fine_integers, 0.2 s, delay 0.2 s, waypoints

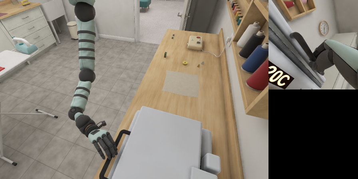R 70 706 999, -25 89 -38, -33 29 90, 4, tips 15 38 123, 21 53 124, 5 60 125, -12 60 121, -30 54 109. Base. Camera 44 938 1592, -23 -66 -72, -93 36 -4
6958,70608,99873,6670,-25075,-17360,377,1487,3775,12306,2098,5308,12402,500,5996,12480,-1196,6028,12102,-2957,5425,10938,0,0,0

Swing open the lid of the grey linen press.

7084,70436,100652,6660,-25057,-17348,0,1910,6957,10661,1998,3709,11703,500,4935,12016,-1195,5521,11933,-2949,5380,10969,15,-17,-1
